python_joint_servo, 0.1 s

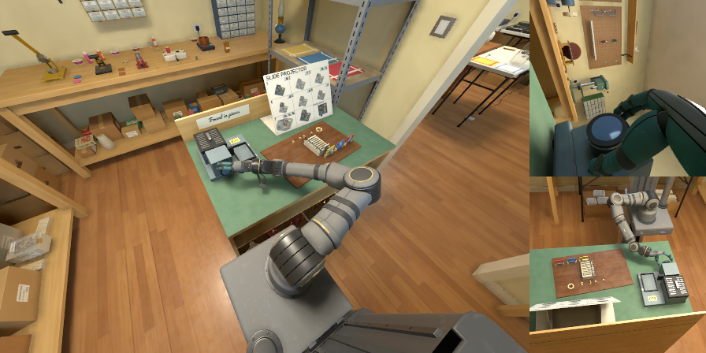R joints 86 78 67 115 -138 -39 14, 500 15 80, 70 50 -50, 0 71 71, 65, tips 13 0 105, 20 78 105, 5 79 105. Torso joints 536. Base. Camera 5 120 641, 53 -31 -79, -51 -86 0
arm.servo_j([1.494, 1.354, 1.168, 2.009, -2.413, -0.687, 0.244])
arm.gripper.move(0.065)
arm.move_thumb(0.013, 0.000, 0.105)
arm.move_index(0.020, 0.078, 0.105)
arm.move_middle(0.005, 0.079, 0.105)
torso.move(0.536)
base.move(0.000, 0.000, 0.000)

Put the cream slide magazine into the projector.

arm.servo_j([1.608, 1.285, 1.180, 2.100, -2.411, -0.730, 0.254])
arm.move_thumb(0.012, 0.000, 0.105)
arm.move_middle(0.005, 0.078, 0.105)
